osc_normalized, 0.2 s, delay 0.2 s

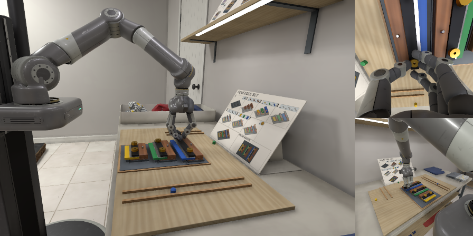R 602 33 72, 0 0 -100, -100 6 0, 16, tips 0 -18 174, 30 3 175, 0 21 178, -30 2 175. Base. Camera 449 -776 341, 16 96 -23, 99 -16 4

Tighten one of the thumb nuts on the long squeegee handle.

[-0.003, 0.001, -0.004, -0.005, -0.002, -0.155, 1.00, 0.000, -0.008, 0.006, 0.000, 0.011, 0.009, 0.000, 0.014, 0.008, 0.000, 0.003, 0.006, 0.000, 0.000, 0.000]
